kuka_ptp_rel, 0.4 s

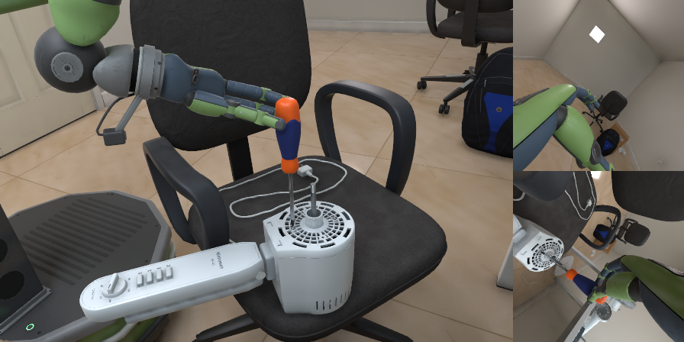R joints 98 57 -21 119 -60 -96 -95, -11 -741 776, 11 -97 -23, 94 17 -28, 23, tips 26 48 145, 24 87 145, 6 84 146. L joints -21 51 0 139 -4 -83 56, 532 -87 1014, 38 -88 -27, -92 -36 -12, 118, tips 15 27 141, 23 -110 144, 6 -110 144. Torso joints 524. Camera -432 -980 987, 72 47 -52, 50 -86 -10

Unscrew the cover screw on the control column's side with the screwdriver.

R: PTP_REL {A1 0.02, A2 0.42, A3 0.13, A4 -0.25, A5 0.16, A6 -0.03, A7 -0.15}
R: GRIP(8.1)
